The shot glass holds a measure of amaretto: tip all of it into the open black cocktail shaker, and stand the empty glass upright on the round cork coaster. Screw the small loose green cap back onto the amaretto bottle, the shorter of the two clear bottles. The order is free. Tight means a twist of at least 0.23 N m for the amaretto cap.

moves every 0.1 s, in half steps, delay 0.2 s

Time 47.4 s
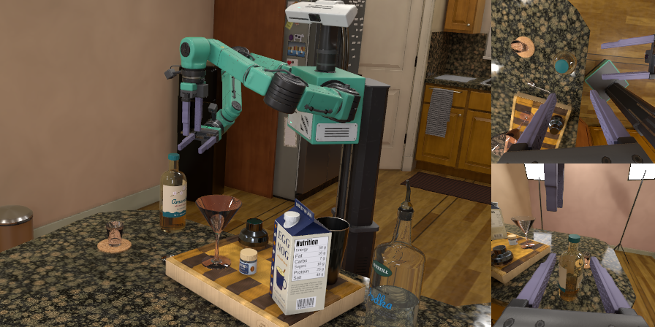C517 R464617684462518409408500539060e499560796 L467598663500600499541501591060e530559629

hold
hold
hold
hold
hold
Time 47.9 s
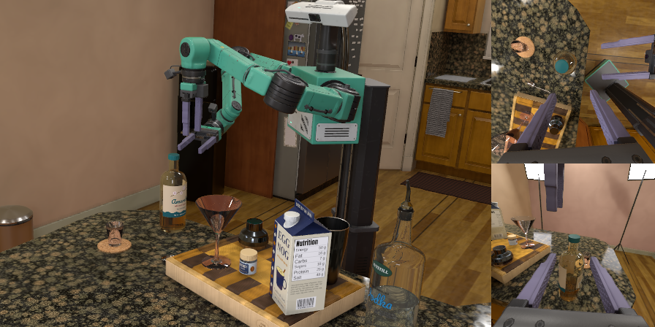C517 R464617684462518409408500539060e499560796 L467598663500600499541501591060e530559629

hold
hold
hold
hold
hold
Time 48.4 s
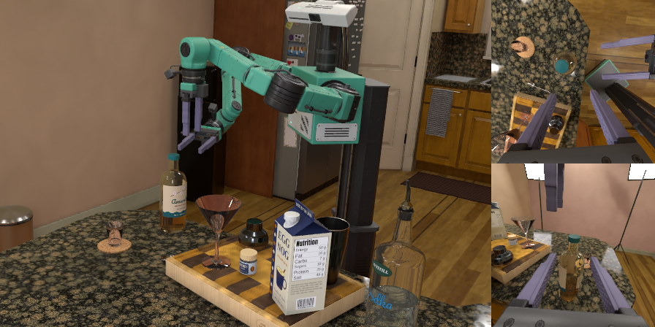C517 R464617684462518409408500539060e499560796 L467598663500600499541501591060e530559629

done
